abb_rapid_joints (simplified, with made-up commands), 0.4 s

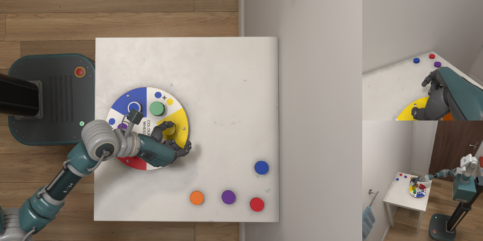R joints 18 43 -35 118 4 -73 109, 557 -176 87, 47 39 -79, 65 -76 1, 34, tips 15 13 124, 15 81 125, 7 43 73, -10 40 63, -22 41 57. Torso joints 695. Camera 589 -172 1052, -2 3 -100, 100 -4 -3
MoveAbsJ [18.1,43.2,-35.2,117.7,4.3,-73.2,109.3], v10, fine, tool0;
g_MoveTo 34.2;
Set_thumb [15.0,12.8,124.4];
Set_index [14.9,80.7,125.3];
Set_middle [6.6,43.4,73.2];
Set_ring [-9.8,39.6,63.4];
Set_little [-22.1,40.6,56.8];
Set_torso [695.1];

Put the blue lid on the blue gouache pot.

MoveAbsJ [28.3,38.0,-34.5,101.8,6.3,-72.0,107.0], v300, fine, tool0;
g_MoveTo 34.4;
Set_thumb [14.7,12.7,124.4];
Set_index [14.9,81.0,125.4];
Set_middle [6.6,43.5,73.7];
Set_ring [-9.8,39.9,65.8];
Set_little [-21.2,38.6,59.4];
